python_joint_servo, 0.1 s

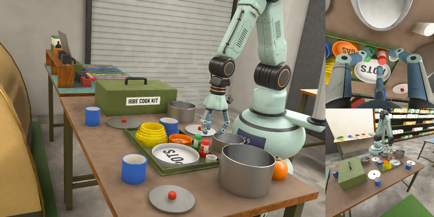R joints 6 12 136 1 23 -65, 314 -34 109, 1 0 -100, 52 85 0, 49, tips 0 -33 147, 28 16 147, -28 16 147. Torso joints 275. Base. Camera 1192 612 490, -65 -70 -28, -75 66 9
arm.servo_j([0.100, 0.206, 2.377, 0.026, 0.407, -1.142])
arm.gripper.move(0.049)
arm.move_thumb(0.000, -0.033, 0.147)
arm.move_index(0.028, 0.016, 0.147)
arm.move_middle(-0.028, 0.016, 0.147)
torso.move(0.275)
base.move(0.000, 0.000, 0.000)

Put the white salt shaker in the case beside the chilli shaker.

arm.servo_j([-0.037, 0.167, 2.438, -0.019, 0.394, -0.824])
arm.gripper.move(0.050)
arm.move_index(0.028, 0.017, 0.147)
arm.move_middle(-0.029, 0.017, 0.147)
